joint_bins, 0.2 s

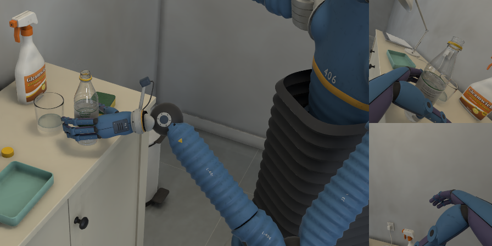R joints 84 71 -26 135 -132 90 -75, 593 -375 494, 79 36 -49, 57 -73 38, 116, tips 15 -27 139, 23 111 142, 6 111 142, -11 111 137. L joints 45 14 -43 110 1 -57 112, 794 -132 68, 44 -85 -29, -89 -45 -2, 103, tips 15 16 142, 23 -102 144, 6 -100 144, -11 -103 139. Torso joints 232. Camera 1052 1089 953, -34 -74 -59, -93 36 8

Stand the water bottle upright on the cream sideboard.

128 128 128 128 128 128 128 255 128 128 128 128 128 128 128 128 128 128 128 128 128 128 128 128 128 128 128 255 128 130 127 128 128 128 129 124 127 128 125 128 128
